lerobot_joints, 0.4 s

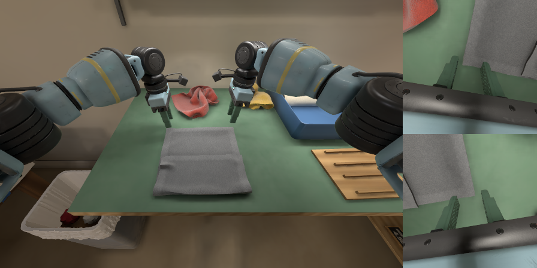R joints 128 11 -95 45 104 -89 -58, 671 -114 65, -6 13 -99, 100 4 -5, 40. L joints 122 16 -84 55 93 -92 -48, 656 121 56, -5 -13 -99, -100 -5 5, 40. Torso joints 311. Base. Head 0 45. Camera 225 0 414, 71 0 -71, 0 -100 0
{"right_j1.pos": 127.7, "right_j2.pos": 11.3, "right_j3.pos": -95.1, "right_j4.pos": 45.3, "right_j5.pos": 104.3, "right_j6.pos": -88.6, "right_j7.pos": -58.4, "right_grip.pos": 37, "left_j1.pos": 122.1, "left_j2.pos": 16.4, "left_j3.pos": -83.6, "left_j4.pos": 55.4, "left_j5.pos": 93.3, "left_j6.pos": -91.5, "left_j7.pos": -47.7, "left_grip.pos": 37, "t1.pos": 310.9, "forward.pos": 0.0, "left.pos": 0.0, "turn_left.pos": 0.0, "pan.pos": 0.0, "tilt.pos": 45.0}

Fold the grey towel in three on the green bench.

{"right_j1.pos": 128.1, "right_j2.pos": 11.2, "right_j3.pos": -97.6, "right_j4.pos": 45.7, "right_j5.pos": 106.2, "right_j6.pos": -87.2, "right_j7.pos": -58.4, "right_grip.pos": 37, "left_j1.pos": 121.7, "left_j2.pos": 16.4, "left_j3.pos": -83.9, "left_j4.pos": 55.6, "left_j5.pos": 93.0, "left_j6.pos": -91.1, "left_j7.pos": -47.5, "left_grip.pos": 37, "t1.pos": 311.0, "forward.pos": 0.2, "left.pos": 0.0, "turn_left.pos": 0.0, "pan.pos": 0.0, "tilt.pos": 44.8}
